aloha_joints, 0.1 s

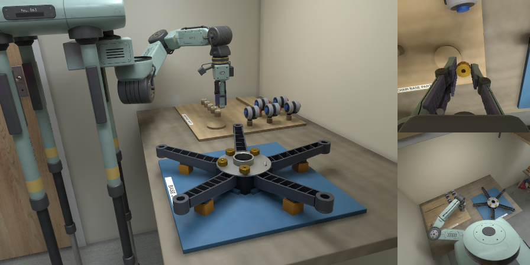R joints -70 110 68 133 -119 -92 -57, 540 -16 127, 0 1 -100, -19 -98 -1, 25. Torso joints 594. Base. Camera 181 -1066 419, 23 91 -35, 96 -26 -6
[-1.215, 1.912, 1.192, 2.317, -2.073, -1.607, -0.989, 0.21, 0.594, 0.000, 0.000, 0.000]

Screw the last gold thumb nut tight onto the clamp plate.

[-1.003, 1.912, 1.176, 2.301, -2.089, -1.617, -1.202, 0.00, 0.594, 0.000, 0.000, 0.000]
